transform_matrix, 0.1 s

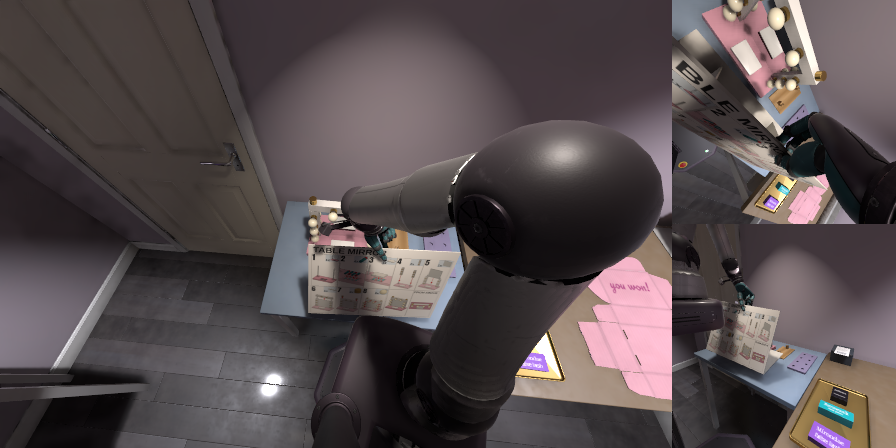R 323 161 322, -32 -56 -76, 84 19 -50, 0, tips 15 40 125, 28 51 124, 5 53 125, -10 43 56, -22 42 51. Base. Camera 6 180 945, 49 19 -85, 36 -93 0
matrix: -0.429 0.844 -0.323 0.323 0.804 0.194 -0.561 0.161 -0.411 -0.500 -0.762 0.322; gripper: 0.000; thumb: 0.015 0.040 0.125; index: 0.028 0.051 0.124; middle: 0.005 0.053 0.125; ring: -0.010 0.043 0.056; little: -0.022 0.042 0.051
base: 0.000 0.000 0.000

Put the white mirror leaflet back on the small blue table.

matrix: -0.430 0.842 -0.326 0.312 0.806 0.196 -0.558 0.194 -0.406 -0.503 -0.763 0.304; thumb: 0.017 0.074 0.108; index: 0.020 0.037 0.117; middle: 0.005 0.037 0.117; ring: -0.011 0.042 0.057; little: -0.021 0.042 0.051
